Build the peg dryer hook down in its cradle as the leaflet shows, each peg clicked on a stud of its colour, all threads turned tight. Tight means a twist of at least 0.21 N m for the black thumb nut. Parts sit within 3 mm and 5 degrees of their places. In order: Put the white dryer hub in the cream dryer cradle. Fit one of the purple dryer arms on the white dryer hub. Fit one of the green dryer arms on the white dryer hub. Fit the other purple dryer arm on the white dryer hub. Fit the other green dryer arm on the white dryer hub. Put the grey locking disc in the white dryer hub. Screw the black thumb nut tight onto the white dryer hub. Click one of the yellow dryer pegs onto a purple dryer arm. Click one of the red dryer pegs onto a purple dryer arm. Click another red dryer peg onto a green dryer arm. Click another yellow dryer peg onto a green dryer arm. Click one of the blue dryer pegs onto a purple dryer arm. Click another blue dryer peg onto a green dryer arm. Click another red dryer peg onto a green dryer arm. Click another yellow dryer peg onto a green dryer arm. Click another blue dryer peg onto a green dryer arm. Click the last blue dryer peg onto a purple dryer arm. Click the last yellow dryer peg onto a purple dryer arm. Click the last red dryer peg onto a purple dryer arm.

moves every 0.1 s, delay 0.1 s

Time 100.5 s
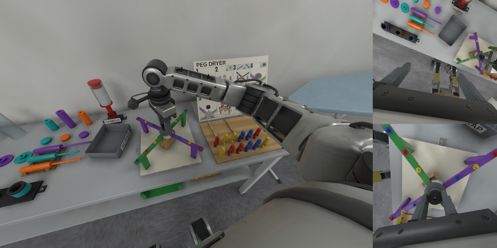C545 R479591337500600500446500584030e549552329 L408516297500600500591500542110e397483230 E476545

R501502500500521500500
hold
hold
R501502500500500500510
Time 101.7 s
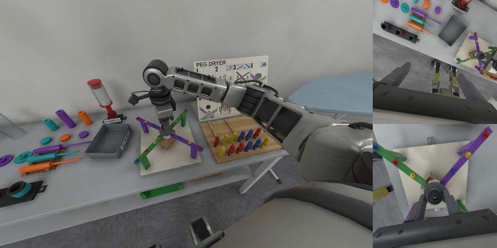C545 R479591337500600500456500590040e550552328 L408516297500600500591500542110e397483229 E476545

R500500500500447500500
R500500500500446500500
R500500500500446500500e501492502
R500500500500446500500
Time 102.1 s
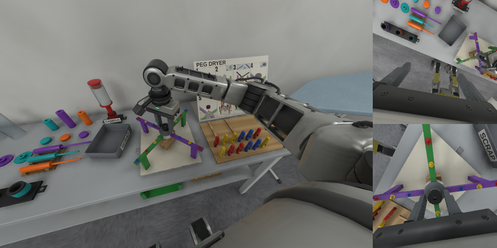C545 R479591337500600500405500532040e550550329 L408516297500600500591500542110e397483229 E476545

R500499500500446500500
R500500500500446500500
R500500500500446500500e501492502
R500500500500446500500
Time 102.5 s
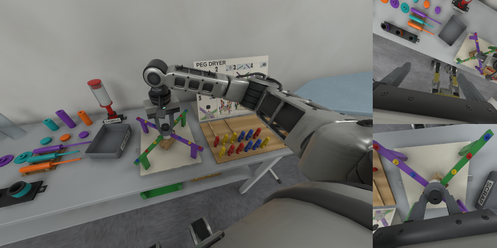C545 R479591337500600500413500452040e551547330 L408516297500600500591500542110e397483229 E476545

R500500500500446500500
R500500500500446500500
R500500500500446500500
R500500500500446500500
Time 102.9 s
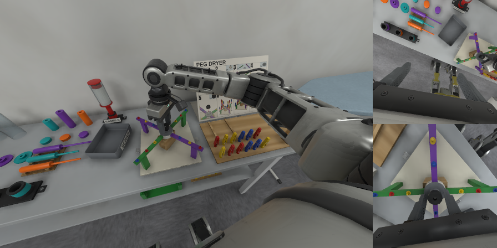C545 R479591337500600500476500403040e551545330 L408516297500600500591500542110e397483229 E476545

R500500500500446500500e501493501
R500500500500446500500
R500500500500446500500
R500500500500446500500
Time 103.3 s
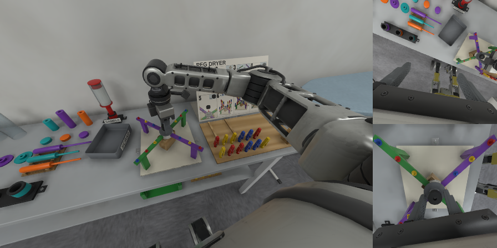C545 R479591337500600500547500412040e551543331 L408516297500600500591500542110e397483229 E476545

R500500500500446501500
R500500500500446501500
R500500500500446500500e500494501
R500500500501446500500
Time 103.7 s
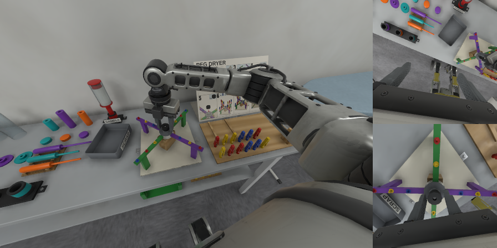C545 R480591337500600500597500474040e551542331 L408516297500600500591500542110e397483229 E476545

R500500500501446500500
R500500500500447500500
R500500500500454500500
R500500500500464500500
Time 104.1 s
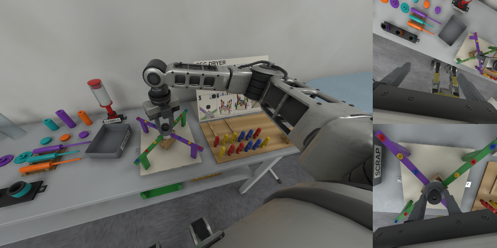C545 R480591337500600500584500554040e551540331 L408516297500600500591500542110e397483229 E476545

R500500500500479500500
R500500500500493500460
hold
hold
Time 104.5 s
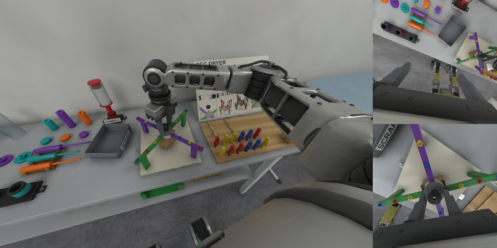C545 R480591337500600500553500585032e551540331 L408516297500600500591500542110e397483229 E476545

hold
R500500500500503500500
R500500500500515500500
R500500500500530500500e501499500
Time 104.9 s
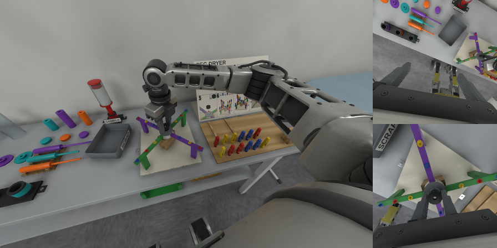C545 R479591337500600500554500584030e551540331 L408516297500600500591500542110e397483229 E476545

R500500500500543500500
R500500500500551500500
R500501500500554500500
R500501500500554500500e500500500
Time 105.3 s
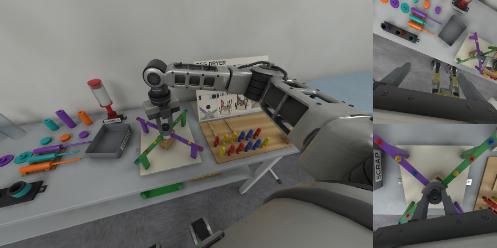C545 R479591337500600500592500538030e551541331 L408516297500600500591500542110e397483229 E476545

R500501500500554500500
R500501501500555500500
R500501501500555500500
R501501501500555500500
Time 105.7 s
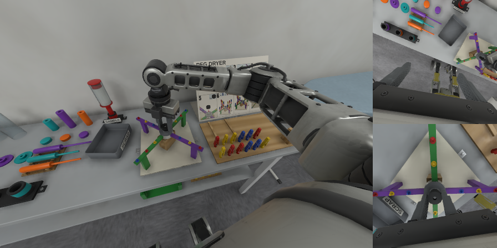C545 R479591337500600500591500458030e551542331 L408516297500600500591500542110e397483230 E476545

R501501500500555500500
R501501500500554500500
R501501500500554500500e499501500
R501501500500555500500
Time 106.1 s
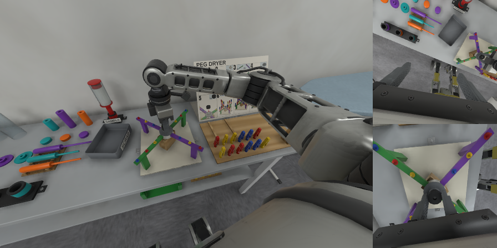C545 R479591337500600500539500408030e551544330 L408516297500600500591500542110e397483229 E476545

R501501500500555500500
R501501500500555499500
R501501500500554499500
R501501500500554499500
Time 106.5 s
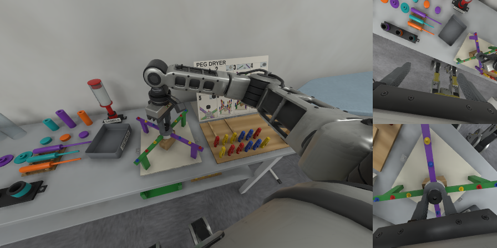C545 R479591337499600500449500414030e551546330 L408516297500600500591500542110e397483229 E476545

R501501500500555500500e499504499
R501501500500555500500
R501501500500555499500
R501501500500555499500
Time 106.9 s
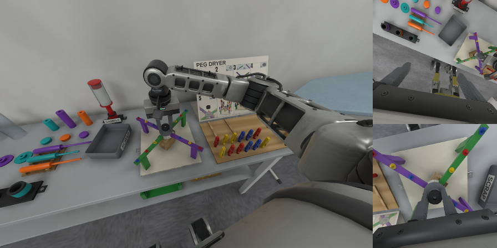C545 R479591337499600500405499470030e551548330 L408516297500600500591500542110e397483229 E476545

R501501500500554500500e499504499
R500502500500554500500
R500501500500555499500
R500502500500553499500
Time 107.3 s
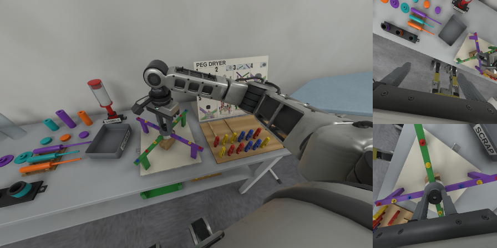C545 R479592337499600500419499559030e550551329 L408516297500600500591500542110e397483229 E476545

R500502500500546500500
R500502500500537500500e500503499
R500502500500521500500
R500501500499507500500
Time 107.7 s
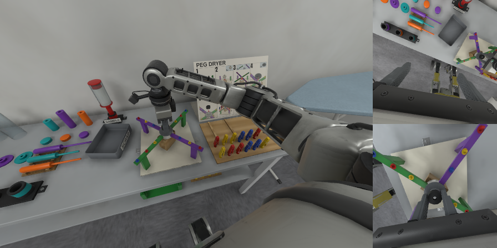C545 R479592337500600501477499597030e549553328 L408516297500600500591500542110e396483230 E476545

hold
hold
R500502500500500500510
hold
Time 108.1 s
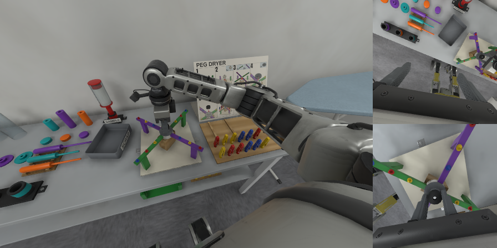C545 R479592337500600500483500599030e549553328 L408516297500600500591500542110e397483229 E476545

hold
hold
R500499500500497500500
R500499500500485500500
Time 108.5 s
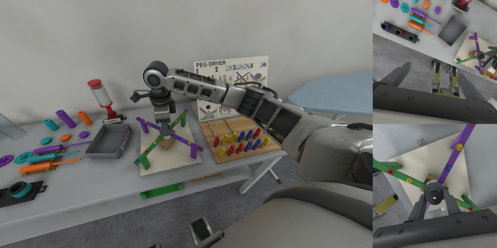C545 R480592337500600500483500599040e549554328 L408516297500600500591500542110e397483229 E476545

R500498500500470500500
R500499500500458500500
R500500500500450500500
R500500500500447500500
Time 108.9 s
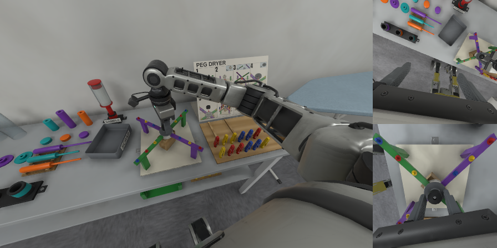C545 R480592337500600500445500584040e550552329 L408516297500600500591500542110e397483229 E476545

R500500500500446500500e501490503
R500499500500446500500
R500500500500446500500
R500500500500446500500
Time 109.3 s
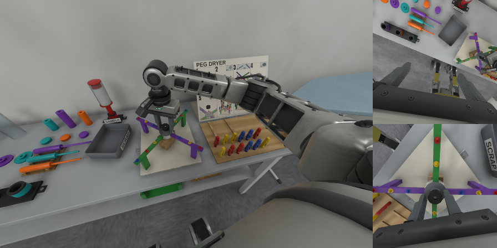C545 R480591337500600500401500517040e550548330 L408516297500600500591500542110e397483229 E476545

R500500500500446500500
R500500500500446500500
R500500500500446500500
R500500500500446500500e500491502
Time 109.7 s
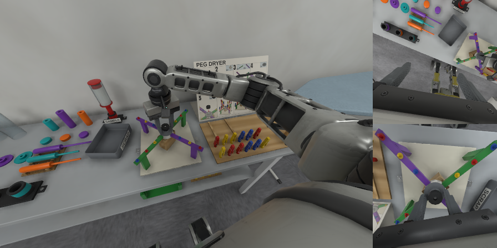C545 R480591337500600500421500439040e551547330 L408516297500600500591500542110e397483229 E476545

R500500500500446500500
R500500500500446500500
R500500500500446500500
R500500500500446500500
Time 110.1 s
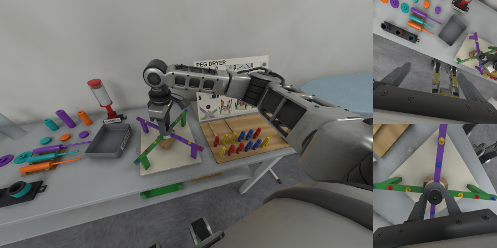C545 R479591337500600500492500400040e551544330 L408516297500600500591500542110e397483229 E476545

R500500500500446500500
R500500500500446500500
R500500500500446500500e500494501
R500500500500446500500
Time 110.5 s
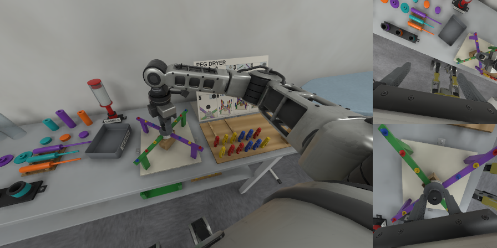C545 R480591337500600500568500426040e551543331 L408516297500600500591500542110e397483229 E476545

R500500500500446500500
R500500500500446500500
R500500500500446500500
R500500500500446500500e500493501
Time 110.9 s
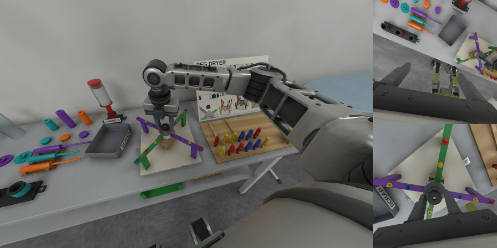C545 R480591337500600500600500500040e551541331 L408516297500600500591500542110e397483229 E476545

R500500500500447501500
R500500500500454501500
R500500500500464500500
R500500500500479500500
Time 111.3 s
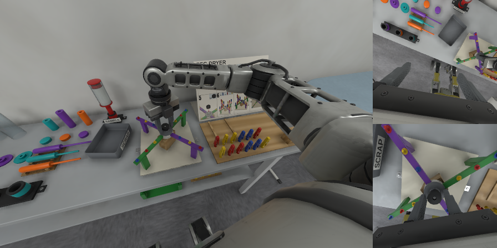C545 R480591337500600500572500570040e552539331 L408516297500600500591500542110e397483230 E476545

R500500500500493500460
hold
hold
hold
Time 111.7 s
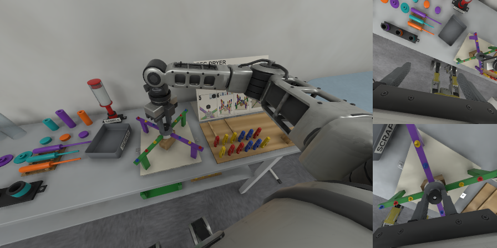C545 R480591337500600500557500582030e551539331 L408516297500600500591500542110e397483230 E476545

R500500500500503500500
R500500500500515500500
R500500500500530500500
R500500500500542500500
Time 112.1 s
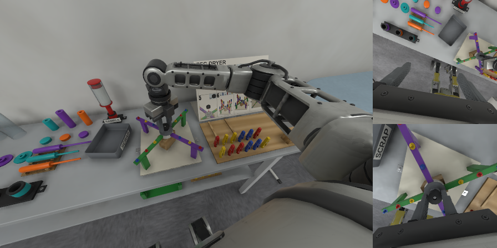C545 R479591336500600500570500572030e551539331 L408516297500600500591500542110e397483230 E476545

R500500501500550500500
R500500501500553500500e499500500
R500500501500554499500
R500500501501554499500
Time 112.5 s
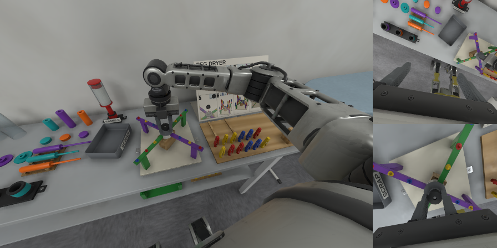C545 R479591337500600499600500504030e551541331 L408516297500600500591500542110e397483230 E476545

R501500500501554500500
R501500501500554500500
R501500501500555500500e499501500
R501501500500555499500
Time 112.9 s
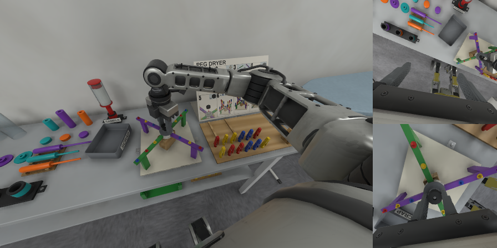C545 R479591336499600500578500437030e551543331 L408516297500600500591500542110e397483230 E476545

R501501500500554499500
R501501500500554499500
R501501500500554500500
R501501500500554500500
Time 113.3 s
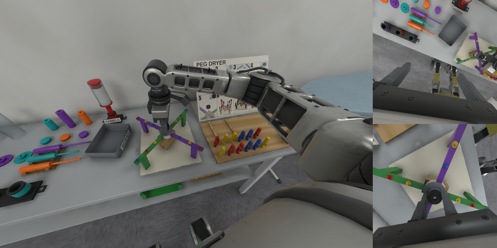C545 R479591337500600500496500400030e551544330 L408516297500600500591500542110e397483229 E476545

R501501500500554500500e500503499
R500501500499554499500
R500501500499554499500
R501501500500554500500
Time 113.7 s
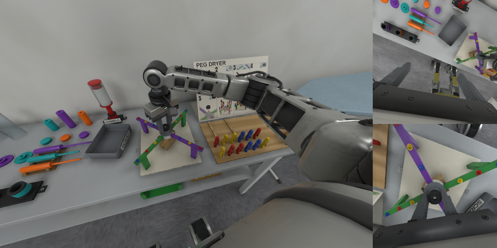C545 R479592337500600500431500428030e551547330 L408516297500600500591500542110e397483229 E476545

R501501500500554500500e501505499
R500501500500554500500
R500501500500554500500
R500501500500554500500e499504499
